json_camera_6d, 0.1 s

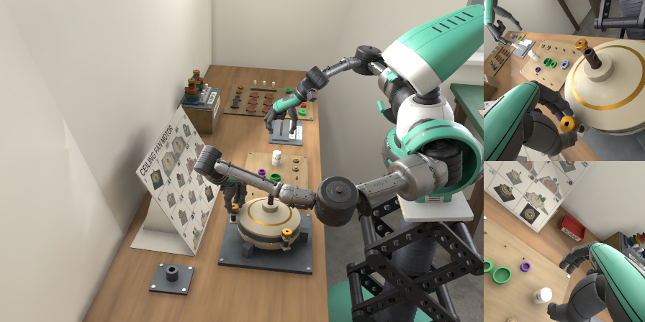R 138 -109 1678, -3 86 51, -100 -7 6, 56, tips 15 11 124, 24 82 125, 7 82 126, -10 40 66, -21 39 60. L -23 128 1372, -3 85 52, -54 42 -73, 22, tips 15 -27 125, 24 -63 126, 6 -65 126, -10 -40 66, -21 -39 60. Base. Camera 926, 3 -85 -52
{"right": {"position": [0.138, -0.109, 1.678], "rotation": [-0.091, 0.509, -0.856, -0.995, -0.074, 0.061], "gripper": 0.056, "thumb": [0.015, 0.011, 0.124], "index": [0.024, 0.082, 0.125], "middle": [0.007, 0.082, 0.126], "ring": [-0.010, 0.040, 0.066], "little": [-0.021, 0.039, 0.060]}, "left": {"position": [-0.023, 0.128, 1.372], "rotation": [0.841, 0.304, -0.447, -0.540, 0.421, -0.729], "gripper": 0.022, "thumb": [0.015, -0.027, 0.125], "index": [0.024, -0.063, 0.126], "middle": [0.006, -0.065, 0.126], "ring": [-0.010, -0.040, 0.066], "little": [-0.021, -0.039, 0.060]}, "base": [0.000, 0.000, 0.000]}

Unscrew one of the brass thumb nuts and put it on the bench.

{"right": {"position": [0.139, -0.109, 1.678], "rotation": [-0.091, 0.509, -0.856, -0.995, -0.074, 0.062], "gripper": 0.056, "thumb": [0.015, 0.011, 0.124], "index": [0.024, 0.082, 0.125], "middle": [0.007, 0.082, 0.126], "ring": [-0.010, 0.041, 0.066], "little": [-0.021, 0.039, 0.060]}, "left": {"position": [-0.022, 0.128, 1.372], "rotation": [0.908, 0.242, -0.342, -0.418, 0.459, -0.784], "gripper": 0.006, "thumb": [0.016, -0.039, 0.122], "index": [0.023, -0.059, 0.124], "middle": [0.006, -0.059, 0.123], "ring": [-0.010, -0.041, 0.064], "little": [-0.021, -0.039, 0.058]}, "base": [0.000, 0.000, 0.000]}
